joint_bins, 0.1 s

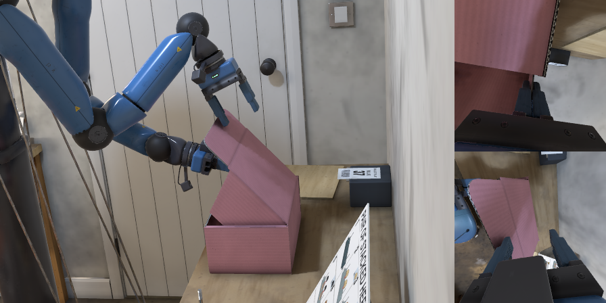R joints -34 19 113 -14 -111 -64, 514 17 336, 40 1 -92, 92 1 40, 72. L joints -23 -21 95 -87 -21 93, 480 134 152, 96 -1 -27, 2 100 1, 7. Torso joints 824. Base. Camera 817 -1494 801, -21 92 -34, 98 19 -10

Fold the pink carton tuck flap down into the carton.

126 122 129 129 131 131 194 128 128 128 128 128 128 0 128 128 128 128
